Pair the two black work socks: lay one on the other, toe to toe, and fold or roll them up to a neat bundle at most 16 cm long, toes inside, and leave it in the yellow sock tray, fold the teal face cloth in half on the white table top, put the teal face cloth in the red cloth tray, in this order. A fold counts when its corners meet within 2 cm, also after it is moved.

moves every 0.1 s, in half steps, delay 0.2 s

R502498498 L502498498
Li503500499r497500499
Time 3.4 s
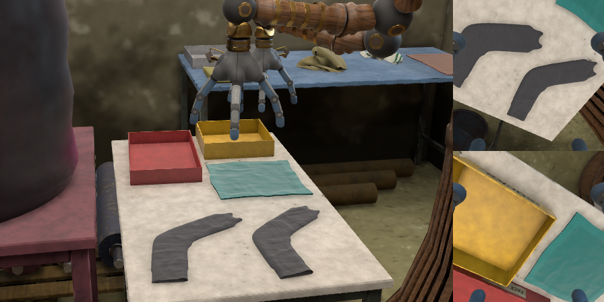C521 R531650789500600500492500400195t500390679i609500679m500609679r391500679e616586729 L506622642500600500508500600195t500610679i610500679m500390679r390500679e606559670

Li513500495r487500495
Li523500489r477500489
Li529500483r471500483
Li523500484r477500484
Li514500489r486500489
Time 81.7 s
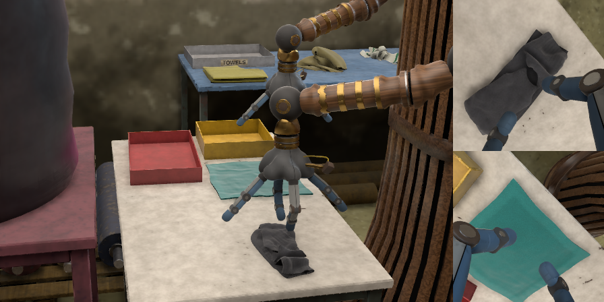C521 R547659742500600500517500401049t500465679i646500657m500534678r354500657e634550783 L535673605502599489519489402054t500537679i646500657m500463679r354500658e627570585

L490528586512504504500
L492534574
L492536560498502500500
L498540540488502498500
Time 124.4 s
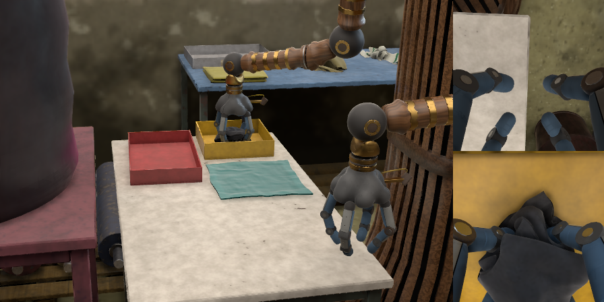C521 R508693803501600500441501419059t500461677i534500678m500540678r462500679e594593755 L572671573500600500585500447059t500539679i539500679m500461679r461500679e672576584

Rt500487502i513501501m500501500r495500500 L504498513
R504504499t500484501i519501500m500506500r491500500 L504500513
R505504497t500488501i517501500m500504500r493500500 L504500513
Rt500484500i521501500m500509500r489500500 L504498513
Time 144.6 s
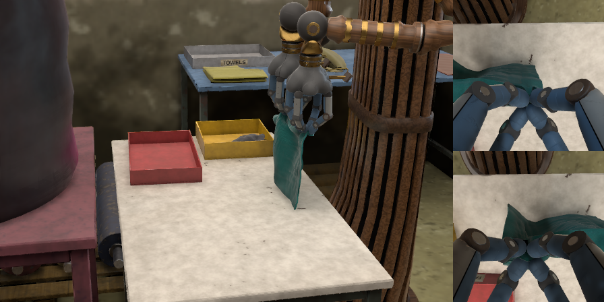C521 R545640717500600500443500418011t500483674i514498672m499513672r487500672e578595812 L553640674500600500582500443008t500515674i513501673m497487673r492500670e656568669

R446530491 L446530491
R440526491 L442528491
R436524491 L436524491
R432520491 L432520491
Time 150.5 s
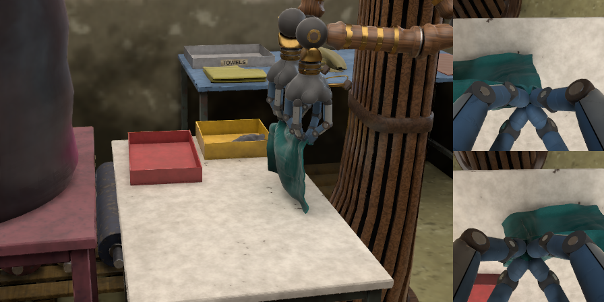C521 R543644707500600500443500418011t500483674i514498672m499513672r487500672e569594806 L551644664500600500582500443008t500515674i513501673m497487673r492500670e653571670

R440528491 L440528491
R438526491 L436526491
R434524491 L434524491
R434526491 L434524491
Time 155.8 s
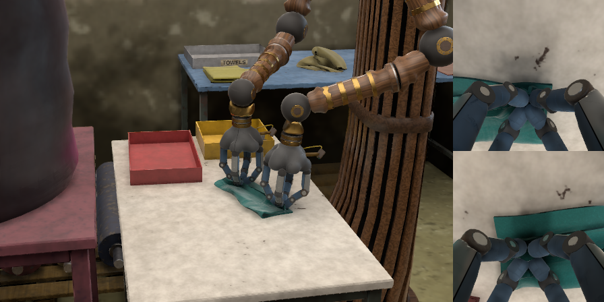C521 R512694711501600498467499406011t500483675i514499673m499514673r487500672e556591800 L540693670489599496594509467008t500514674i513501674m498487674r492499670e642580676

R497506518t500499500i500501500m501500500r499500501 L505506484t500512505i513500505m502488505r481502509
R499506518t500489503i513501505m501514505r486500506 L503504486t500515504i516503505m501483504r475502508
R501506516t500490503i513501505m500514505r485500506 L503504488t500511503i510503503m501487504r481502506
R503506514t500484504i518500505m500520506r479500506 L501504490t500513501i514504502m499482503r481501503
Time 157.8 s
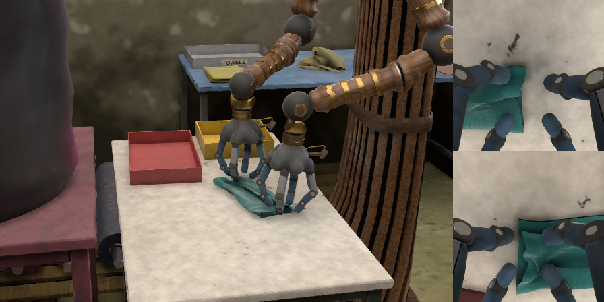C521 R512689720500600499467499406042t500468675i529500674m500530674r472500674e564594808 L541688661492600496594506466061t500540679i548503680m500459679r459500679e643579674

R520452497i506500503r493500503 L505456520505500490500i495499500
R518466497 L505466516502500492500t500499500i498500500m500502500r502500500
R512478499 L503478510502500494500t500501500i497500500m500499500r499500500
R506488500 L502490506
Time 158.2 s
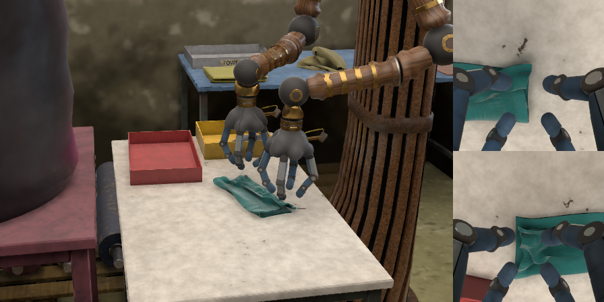C521 R516678719500600499467499406057t500461679i538500678m500538678r462500678e568594809 L542678665498600499594501467058t500539679i542500679m500461679r461500678e643579674

hold
hold
hold
R500502500 L502500504i501500500
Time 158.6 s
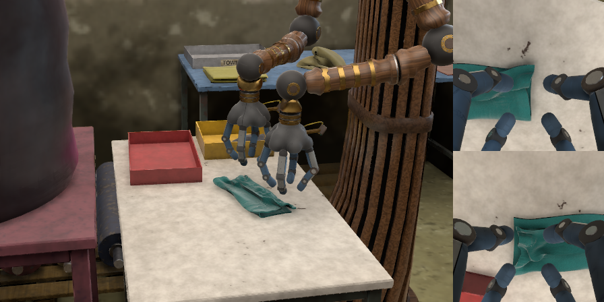C521 R517676718500600499467499406059t500461679i539500679m500539679r461500679e568594809 L542676666500600500594500467060t500540679i539500678m500460678r460500678e642579674

R498504498 L500502506502502502500t500503500i504500500m500497500r497500500
R496508496 L498506508504502502500t500504500m500496500r496500500
R494510492502500498500 L497508510506500502500t500503500m500497500
R495512490 L497510512508500502500t500505500i505500500m500494500r494500500
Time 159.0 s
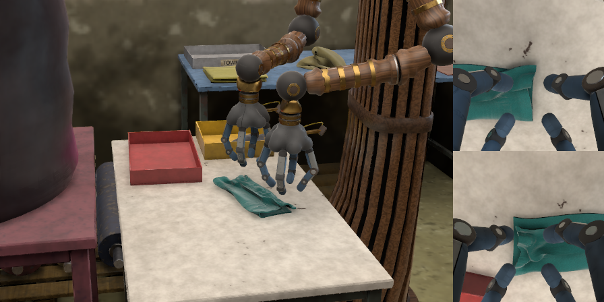C521 R516678717500600500466500406059t500461679i539500679m500539679r461500679e566594808 L542678667499600502594501466065t500543679i543500678m500458678r458500678e642579674

R495514490 L497510514508502502500t500503500i503500500m500497500r497500500
R496514492 L497510514508502502500t500507500i507500500m500493500r493500500
R494512492500500498500 L499510516508500502500t500503500i503500500m500497500r497500500
R492512492 L499510514508500502500t500507500i508500500m500493500r493500500
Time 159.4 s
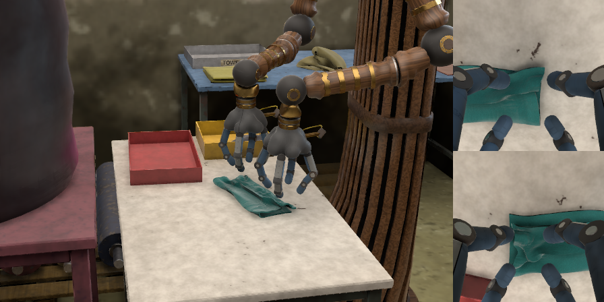C521 R514681715501600501467501406059t500461679i539500679m500539679r461500679e562593805 L541680670498600508594505465076t500548679i548500678m500452679r452500678e641580674

R492514492t500501500i499500500m500499500r501500500 L497510514508502502500t500502500i503500500m500497500r497500500
R495514490 L495510514508502502500t500507500i508500500m500492500r492500500
R495512490500500498500 L497510514508500502500t500502500i503500500m500497500r497500500
R494512492 L497510514506500502500t500507500i507500500m500493500r493500500
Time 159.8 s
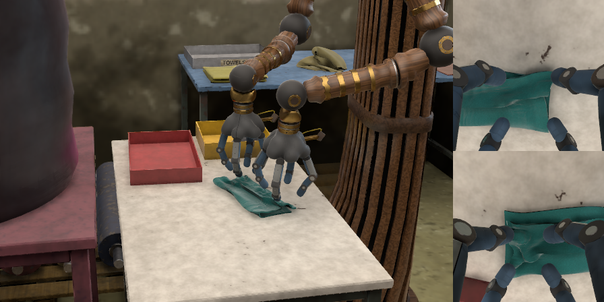C521 R512684713502600501466502406057t500461679i539500679m500539679r461500679e558592803 L540682673497599514593508465085t500553679i553500679m500447679r447500679e640580674

R492512492 L497510514506502502500t500502500i502500500m500498500r498500500e494500494
R494514492 L497512514508502502500t500507500i507500500m500493500r493500500
R496516492500500498500 L497512512508500502500t500507500i507500500m500492500r493500500
R498516496 L498514508m500493500r493500500
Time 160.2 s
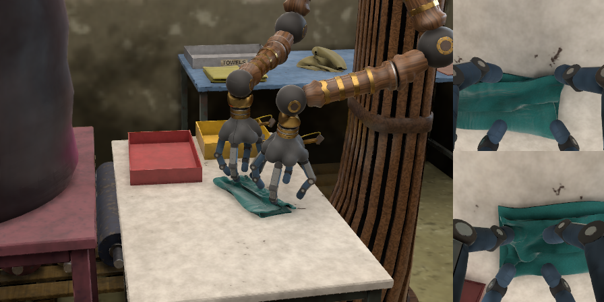C521 R511687710503600502466503406057t500462679i538500679m500538679r462500679e554590799 L539685675495598519593511465096t500558679i558500679m500442679r442500679e639580674

R498518500 L500518504
R500518502 L502518502
R502518502 L504518502
R502516500 L502516502
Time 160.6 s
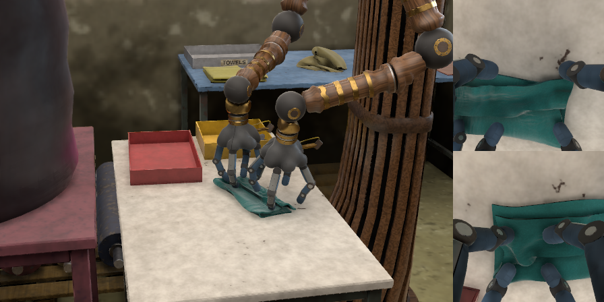C521 R510692710504600502466503406057t500462679i538500679m500538679r462500679e552589797 L538689676495598521593512465109t500564679i564500679m500436679r436500679e638581674

R504512502t500498500i502500500m500502500r497500500 L502512500t500498500i498500500m500503500r503500500
R506510502r496501501 L500506498t500494499i492500499m500509499r508500499
R508510502t500496500i504500500m499505501r494501502 L500506498502502500500t500498500i498500500m500502500r501501501
R510510503t500495500i505500500m499507501r493501502 L500504498t500498500i497500500m500503500r502501501
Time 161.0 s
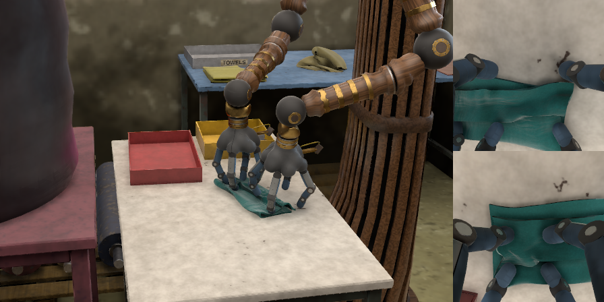C521 R510693709503600502466503406057t500461679i539500678m500537678r462499677e551588796 L538692676494598520593513465101t500561678i560500678m500440678r440499678e637582675

Rt500495501i506500501m500509502r491502503 L498502498t500490499i486500498m500514498r514501499
R510508505498498498500t500494501i508500501m500510501r489502503 L498504496502500498500t500498500i499500500m500502500r500501501
R512508505t500493500i509500501m500511501r488502503 L500504496t500496500i496500500m500504500r503500501
Rt500492500i510500501m501513501r486502503 L500502496t500495499i494500499m500507499r506500500
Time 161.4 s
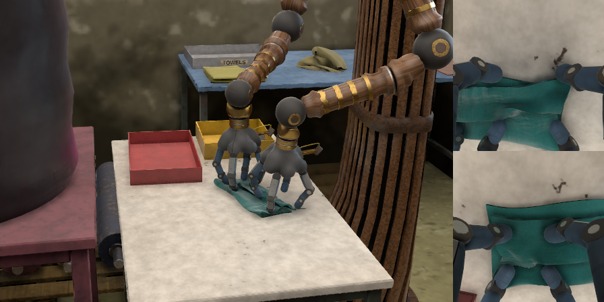C521 R511693709503600501467502406064t500457679i542500678m499541678r460500677e552589797 L537692674494598520593513465088t500555678i553500677m500448678r448500677e636582674

R510510503t500493501i509500501m502512502r486501503 L500502496t500481495i473500492m500526492r523500494
R510510503500498500500t500493501i509500501m502512502r484501503 L500502496t500470489i458500483m500541483r538501485
Rt500494501i508500501m502511502r483501504 L500502496502502498500t500470488i460500481m500540481r539501481
R508508504t500495500r483501503 L498500496t500481493i476500490m500524490r524500489
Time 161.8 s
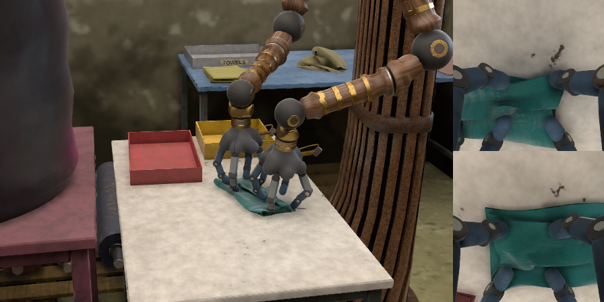C521 R512693709502600501467502406080t500450679i550500679m499550678r455500677e553589797 L537692673495598521593513465051t500538674i532500671m500468671r468500672e635583674

Rt500499500i502500501m502504501r492500503 Lt500521510i531500515m500469515r470500514
Rt500509498i489500498m502489498r508499499 Lt500531513i539499517m500463517r461500517
Rt500520494i473500491m502474491r523499492 Lt500529510i539499514m500467513r462500514
Rt500529489i461500483m501461483r537499484 Lt500511503i515500504m500483504r483500504
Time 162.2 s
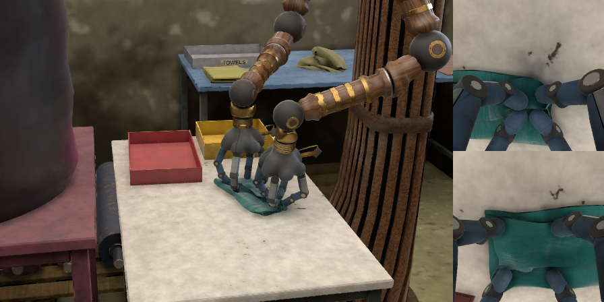C521 R512693709502600501467502405083t500448679i551500679m499550678r453501677e553590798 L537693673496597522592512464056t500541677i535500676m500465676r465500675e634583674

Rt500521492i471500487m500472488r528500488 Lt500499500i503500501m500495501r488500503
Rt500507499i491500498m499491498r510500498 Lr488500503
Rt500496505i506500507m499505507r494501507 Lr488501503
R502498502t500497504i505500505m499504505r495501506 L502498502m500501500r487502504
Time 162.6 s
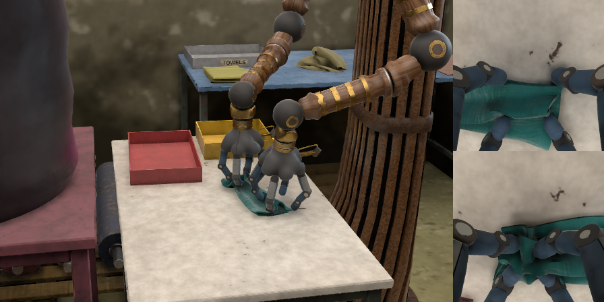C521 R513695709503600501468502405029t500473671i521500668m501521668r482499667e553589797 L537692673495598522592512464080t500550679i550500679m500450679r456499677e634583674

Rt500500502i501500503m499501503r498501504 Lr487502504
Rt500503500i497500500m499497500r501500501
Rt500504500r502500501 Lr489502503
Rt500504499i496500499m499496499r503500500
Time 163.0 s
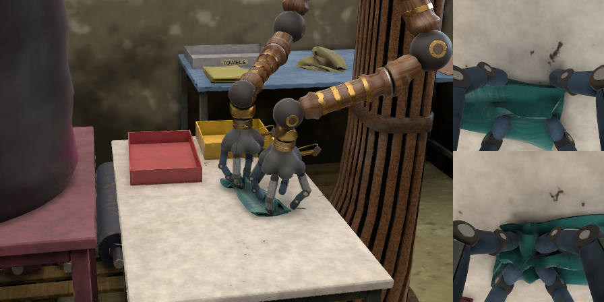C521 R513694709503600501468502405034t500471675i524500673m501524673r479500672e553589797 L537692673495598521592512464078t500549679i549500679m500451679r452499679e635583674

Rt500501501i500500501m499500501r499500502
Rt500498502i502499503m499502503r496501503 Lr490502503
Rt500497502i504499503m499504503r494501503
Rt500497502i504500503m499505503r494501504 Lr490503503
Ri504500502r494500504
Rt500498502i505500502m499505503r494500504 Lr490503502
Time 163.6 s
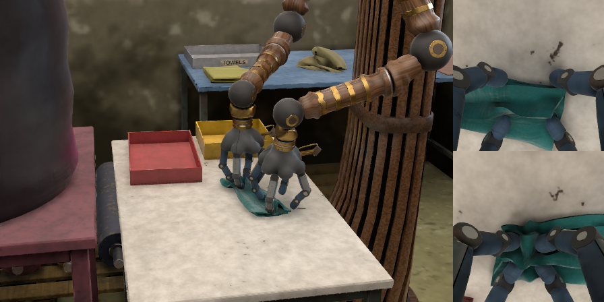C521 R513694709503600501468502405034t500471676i525500675m501525675r478500674e553589797 L537692673495598521592513464078t500549679i549500679m500451679r451499679e635583674

hold
Rt500498501i504500502
Lr491503502
hold
Rt500498501i503500502m499504502r494500503
Rt500496501i506500502m499506502r490500503
Rt500494501i508500502m499508502r488500503
Rm499508502r487500503 Lr492502502
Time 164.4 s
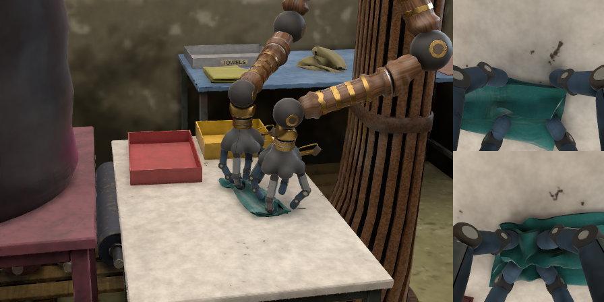C521 R513694709503600501468502405039t500469678i529500677m501528677r476500676e553589797 L536692673495598521592513464078t500549679i549500679m500451679r451500679e635583674

Rt500495501i508500501m499508502r488501503
Rt500496501i507500501m499508502r487501504
Rt500495501i508500501m500509502r486500504
R502504502t500495501i508500502m500510502r486500504
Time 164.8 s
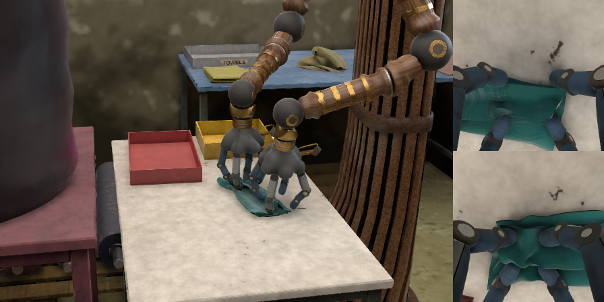C521 R513694709503600501468502405050t500464678i534500678m500533678r469500676e553589797 L536692673495598521592513464078t500549679i549500679m500451679r451500679e635583674

R502502504t500494501i508500502m500511502r485500504
Ri508500502m501510502r485500504 Lr493503502
R502504502t500495500i508501501m501510501r484500503
Rt500495500i507501501m502510502r485499503 Lr493503502
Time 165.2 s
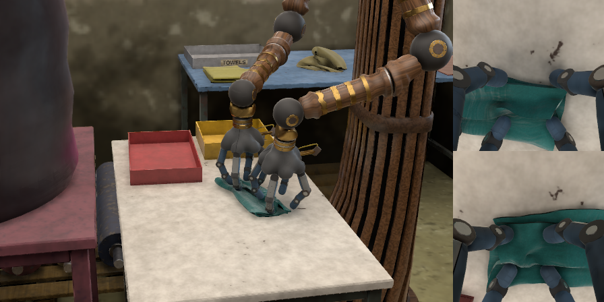C521 R513693709503600501468502405062t500459679i541500679m499540678r461501678e553589798 L536692673495598521592513464078t500549679i549500679m500451679r451500679e635583674

Rt500495499i507501500m502510501r485499502 Lr493503501
Rt500495500i507500500m502510501r485499502
R502504504500500500500t500496500i507500500m502509501r485499502
Rt500495500i507500500m502509501r485499502
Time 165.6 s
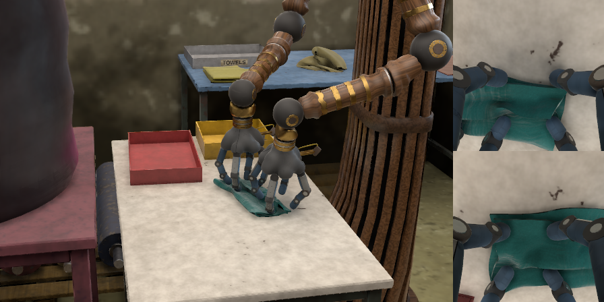C521 R513693709502600501468502405073t500454679i546500679m499546679r455501678e553589797 L536692673495598521592513464078t500549679i549500679m500451679r451500679e635583674

Rt500497500i505500500m502507501r489499502
Rt500506499i491500498m501492498r507499499
Rt500517495i476500493m500476493r523500493 Lr494503502
Rt500527490i462500485m500462484r538500484
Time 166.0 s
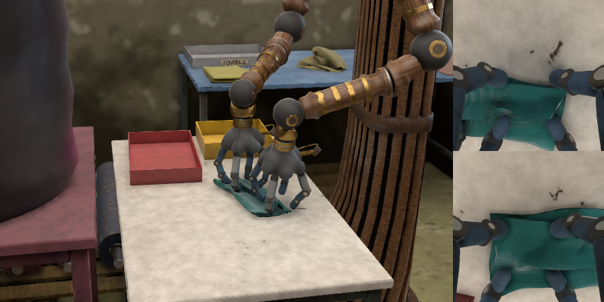C521 R513693709502600501468502405082t500450678i551500678m500551679r450500678e553590798 L536692673495598521592513464078t500549679i549500679m500451679r451500679e635583674

Rt500526489i464500483m500463483r538500482
Rt500513496i482500493m500482493r519500493
Rt500501502i500499503m500500503r500500503
R502498502t500495505i507500507m500508507r493500507
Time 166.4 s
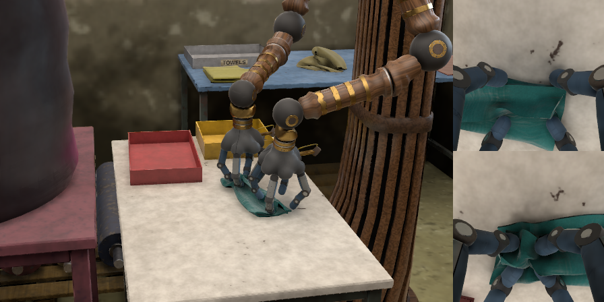C521 R513694709502600501468502405021t500477670i518500667m500518667r482500667e553590797 L536692673495598521592513464078t500549679i549500679m500451679r451500679e635583674

Rt500494505i509500507m500509507r491500507
Rt500495504i508500505m500509506r491500505
Ri506500504m500506504r493500504
Rt500498502m500504503 L504504500
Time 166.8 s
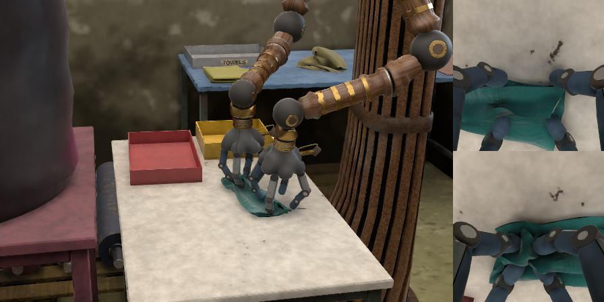C521 R513694709503600501468502405034t500471675i525500674m500525674r476500674e553589797 L536692673495598521592513464078t500549679i549500679m500451679r451500679e635583674

Rt500498502i504500502m500504502r496500503
Lr495502503
hold
Ri502500501
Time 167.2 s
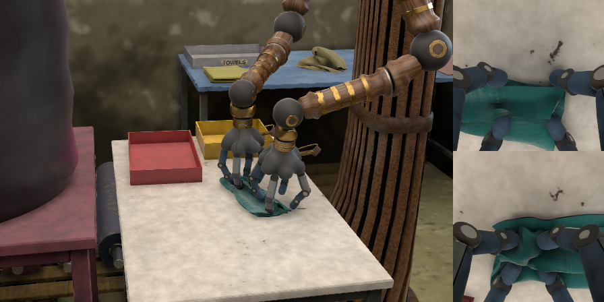C521 R513693709502600501468502405041t500469678i530500677m500529677r472500677e553589798 L536692673495598521592513464078t500549679i549500679m500451679r451500679e635583674

Rr497500501 Lr494502502
Ri502500501m500503501r496500501
Rt500492501i508500502m500509502r490500502
Rt500482501i519500502m500520502r479500503 Lr494503501
Rt500477501i524500502m500525502r474500503
Rt500480500i522500501m500523501r476499502
Rt500485500i518500500m501520501r479499501
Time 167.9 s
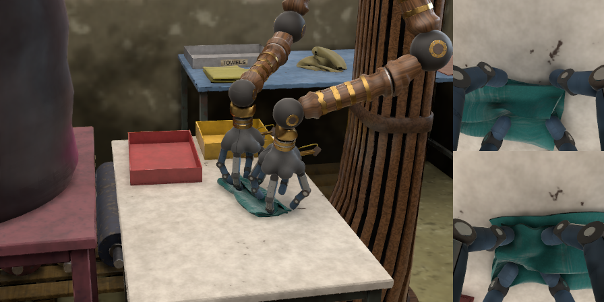C521 R513693709502600501468502405069t500454679i544500679m499542678r459501678e553589797 L536692673495598521592513464078t500549679i549500679m500451679r452500679e635583674

R502502502t500491500i514500500m501516501r482498501
Rt500495500m501513501r485498501 Lr494502501
Rt500500499i500500499m501502500r497498500
Rt500513498i480500497m501483497r517499497
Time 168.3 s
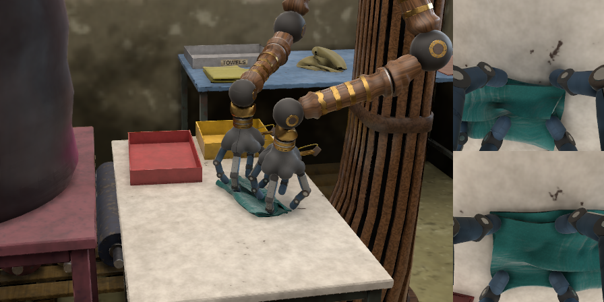C521 R513693709502600501468502405099t500439679i561500679m499558678r443501678e553590798 L536692673495598521592513464078t500549679i549500679m500451679r451500679e635583674

Rt500525493i463500489m501465489r534499489
Rt500533489i453500481m500454481r546499481
Rt500524492i468500487m500468487r532500487 Lr494503502
Rt500510499i489500499m500489499r511500499
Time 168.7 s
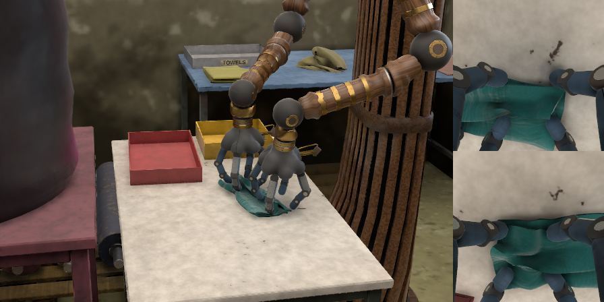C521 R513694709502600501468502405047t500462672i529500669m500529669r472500669e553590798 L536692673495598521592513464078t500549679i549500679m500451679r451500678e635583674

Rt500498505i505501507m500504507r495500508
Rt500494506i509501508m500508508r490500509
Ri508501506m500508506r491500507
Rt500496503i507500505m500507505r493500505
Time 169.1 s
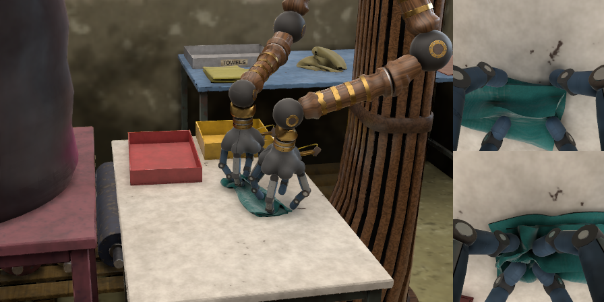C521 R513694709502600501468502405034t500469674i523500671m500523671r479500671e553589797 L536692673495598521592513464078t500549679i549500679m500451679r451500679e635583674

Ri505500503m500505503r495500503
Rt500498502i504500502m500504502r496500502
Rt500498502i504500502m500504502r496500502
Rm500504502r496500502
hold
Rr497500502
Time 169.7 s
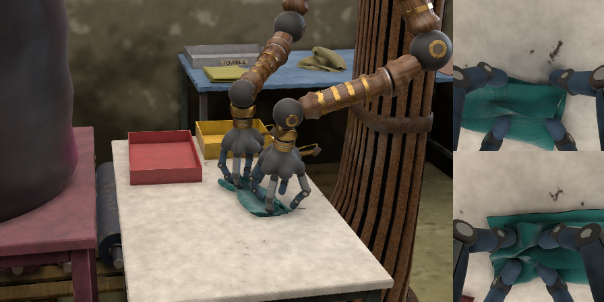C521 R513693709502600501468502405047t500464678i532500677m500531677r471500677e553589797 L536692673495598521592513464078t500549679i549500679m500451679r451500679e635583674

Ri502500501
Ri503500501
R502500502t500495501i507500502m500507502r493500502
R502498502t500490501i513500502m500514502r485500502
R500500504t500487501i516500502m500517502r481500502
R500500506t500489500i514500501m500515501r482500501 Lr494503503
R500500508t500492500i512500500m500513501r485500501
R499502510t500495500i509500500m501510501r488499501
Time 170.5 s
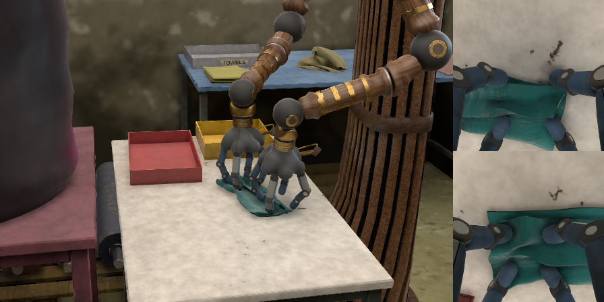C521 R513693709502600501468502405072t500452679i545500679m500544678r457501678e553590798 L536692673495598521592513464078t500549679i549500679m500451679r451500679e635583674

R499502510t500499500m501508501r490499501
R497502510t500502500i500500499m501501500r498499500
R498502508t500509498i487500497m500488497r511499497
R498502508t500517495i474500492m500474492r525499493
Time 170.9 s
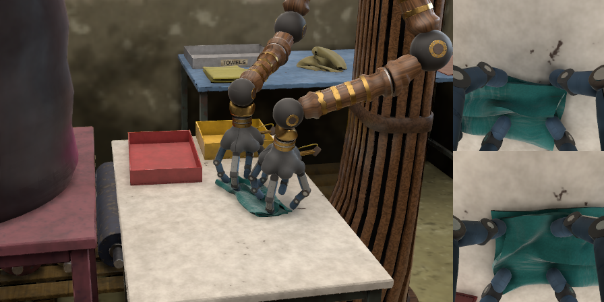C521 R512693711502600501468502405083t500448679i552500679m500551679r449501678e554590799 L536692673495598521592513464078t500549679i549500679m500451679r452500679e635583674

Rt500523491i465500487m500465486r534499487 Lr493502502
Rt500514495i478500492m500478492r522500492 Lr493502501
Rt500504500i495500500m500495500r506500500
Rt500497504i507500506m500507506r494500506
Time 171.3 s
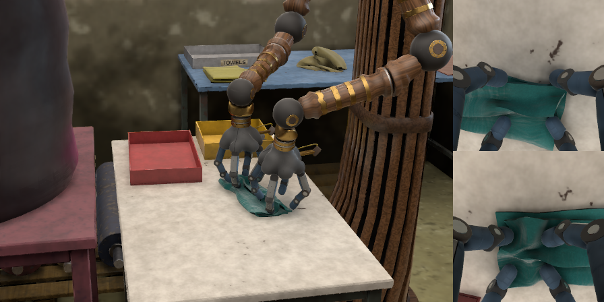C521 R512694712502600501468502405035t500469672i524500670m500524669r476500670e554590799 L536692673495598521592513464078t500549679i549500679m500451679r452500679e635583674

Rt500495504i510500507m500510507r491500507
Rt500496503i508500505m500508505r492500505
R502498502t500497503i506500504m500506504r493500504
Rt500498502
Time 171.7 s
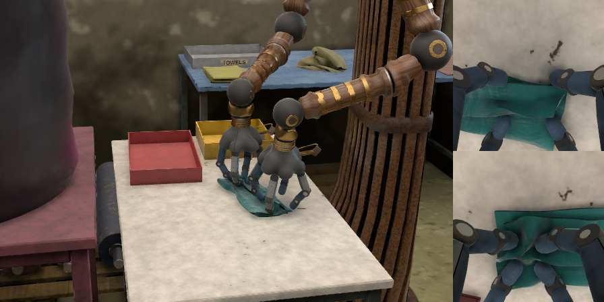C521 R512694712503600501468502405041t500467675i528500674m500527674r473500674e554590799 L536692673495598521592513464078t500549679i549500679m500451679r451500679e635583674

Ri503500502m500503502
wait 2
R502496502m500502501r497500502 L504500500
R502490502t500499501i502500501 L504496500
R500480502m500503501 L504490500
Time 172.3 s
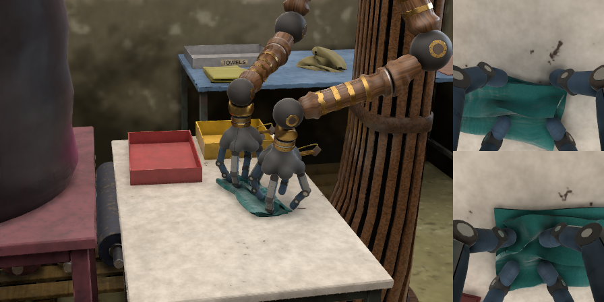C521 R512693712503600501468502405047t500465678i532500677m500531677r469500677e554590799 L536692673495598521592513464078t500549679i549500679m500451679r451500679e635583674

R500472500m500502501 L504482502t500498500i499500500m500501500r498501501
R502472502t500498500i503500500m500504500r497500500 L502480502500500500500r502500500
R504474504t500499500m500502500 L500482500t500498500i498500500m500502500r504499499
R502480506t500494500i508500500m500508500r491500500 L498488498500502502500t500498499i497500499m500503499r505498498
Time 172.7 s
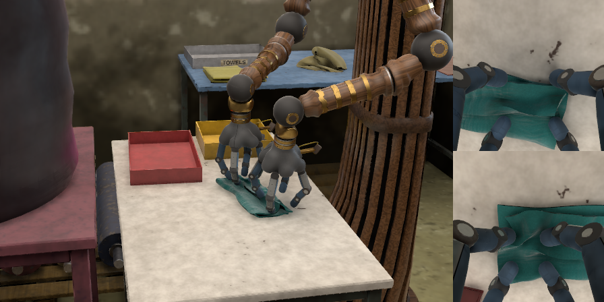C521 R512689711502600501468502405051t500464679i534500678m500534678r467500678e556591801 L537689673495598521592512464077t500548679i549500679m500452679r447502680e636582674

R498486506t500498501i503500501m500503501r496500501 L498494498500504504500t500491497i487500496m500513496r514499495
R498490506t500495501i506500501m500507501r493500501 L496498498500504504500t500496500i496500500m500504500r505499500
R500490508t500499500i501500500m500502500r499500500 L496500496498504502500t500497501i497500501m500503501r503500501
R500490508i501500500m500501500 L498500494498504502500t500498502i499500502m500500502r501500502
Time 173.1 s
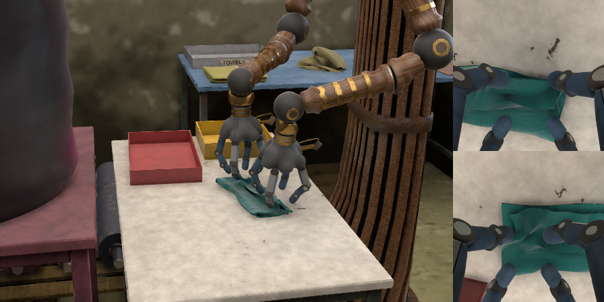C521 R511685712503600501468502405061t500459679i540500679m500540679r460500679e557591802 L536687672494597522591514462062t500541677i541500677m500460677r458500677e636582673

R498490506t500503500i498500500m500498500r503500500 L498500496500504504500t500496501i496500501m500503501r504500501
R500492506t500503499i497500499m500497499r504500499 L498500496500504504500t500496500i495500500m500504500r505500500
R500492508t500511496i485500495m500485495r515500495 L498500496498504502500t500496500i495500500m500505500r505500500
R500492508t500504500i497500500m500497500r503500500 L498500496498504502500t500496500i496500500m500505500r506500500
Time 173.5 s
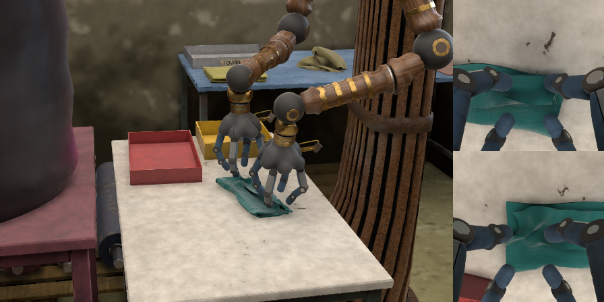C521 R511683714502600501468502405060t500460679i540500679m500540679r461500679e557592803 L535687670493597521590516459058t500539679i539500679m500461679r459500679e636582672

R500492506t500503499i496500499m500496499r505500499 L498502496498504504500t500492497i489500496m500510496r511500496
R500494506t500510497i487500495m500487495r514500495 L498504496t500498500i498500500m500501500r502500500
R500494506t500500501i501500502m500501502r498500502 L500506498500502502500t500498499i497500499m500503499r503500499
Rt500506498i491500497m500491497r509500497 L502508502i501500501m500499501r499500501
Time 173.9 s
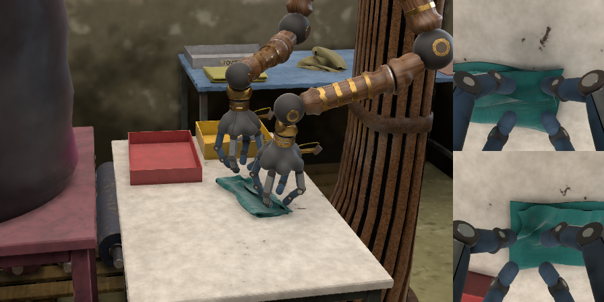C521 R510681715503600501468502405048t500466677i533500677m500534677r467500677e558592804 L534688669491598520588517456045t500533678i532500677m500468677r467500677e636582672

Rt500494503i508500504m500508504r491500504 L502510502t500501500i502500500m500499500r499500500
L500512502t500503501i504500501m500496501r497500501
Rr492500503 L500514502
L502512502
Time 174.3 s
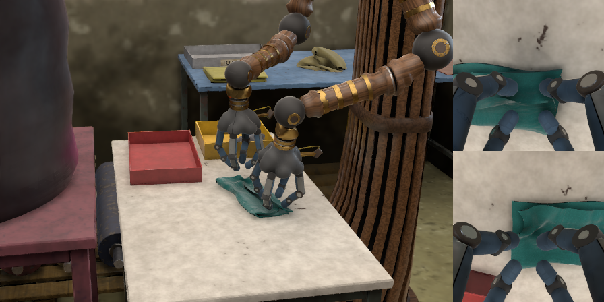C521 R510681715503600501468502405044t500467678i531500677m500531677r469500678e558592804 L534691669491597520588517456048t500534678i533500678m500467678r466500678e635582672

L502510502t500503500i502500500m500498500r498500500
Lt500504500i502500500m500498500r496500500
L500504502r496500501
L498504504498498500500t500508501i504500500m500496500r492500501
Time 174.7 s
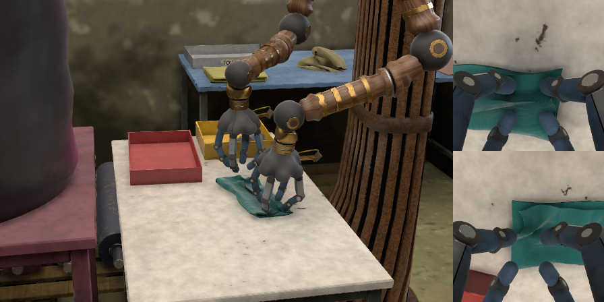C521 R510681715503600501468502405049t500466679i534500679m500534678r466500679e558592804 L534692669491598520588517456051t500534678i536500679m500464679r465500678e634582672

L498504504t500508502i503500500m500498500
L496504504500498500500t500512502i506500500m500495500r488499501
L496502504500498500500i503500500m500497500r489499502
L496504504498498500500t500515502i506500500m500494500r485499502
